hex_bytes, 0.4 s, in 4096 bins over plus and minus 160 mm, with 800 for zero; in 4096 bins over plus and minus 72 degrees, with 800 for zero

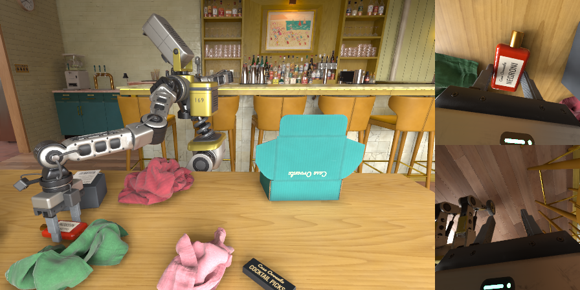R -218 255 1724, 0 100 0, 21 0 98, 56. L -400 388 531, 0 100 -1, 16 1 99, 58. Base. Camera 402, 0 28 96, 100 0 0

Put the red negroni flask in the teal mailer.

8008008008008008007E27FD8024AB801801807818800800800
